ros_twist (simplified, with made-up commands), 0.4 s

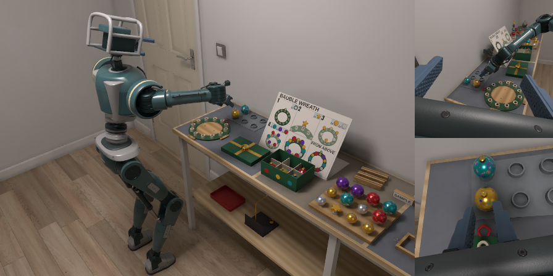R 599 -129 938, 68 13 -72, 19 -98 0, 26. L 324 264 1253, 51 -86 -7, -83 -46 -32, 110. Base. Camera -605 -1640 1915, 48 70 -53, 80 -59 -6

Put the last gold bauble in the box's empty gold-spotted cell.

right_twist: {linear: {x: 0.046, y: 0.010, z: -0.028}, angular: {x: 0.00, y: 0.00, z: 0.00}}
right_gripper: {position: 0.026}
left_twist: {linear: {x: 0.000, y: 0.000, z: 0.000}, angular: {x: 0.00, y: 0.00, z: 0.00}}
left_gripper: {position: 0.110}
cmd_vel: {linear: {x: 0.000, y: 0.000}, angular: {z: 0.000}}
